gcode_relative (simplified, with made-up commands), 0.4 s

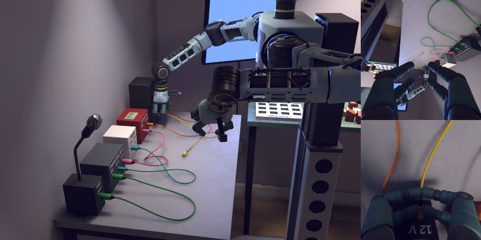R 510 -315 38, 1 -1 -100, 4 100 -1, 0, tips 19 -5 107, 19 6 107, -19 10 107, -19 -10 108. L 269 314 294, 17 -65 -74, 97 25 0, 25, tips 19 21 131, 19 -20 131, -19 -20 131, -19 21 131. Base. Camera 240 1222 717, 11 -91 -41, -99 -11 -2

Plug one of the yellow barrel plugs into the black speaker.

T1 G91 G1 X5.9 Y-1.0 Z0.6
T2 G91 G1 X-1.5 Y0.3 Z0.3 A0.0 B0.0 C0.0 S25.7
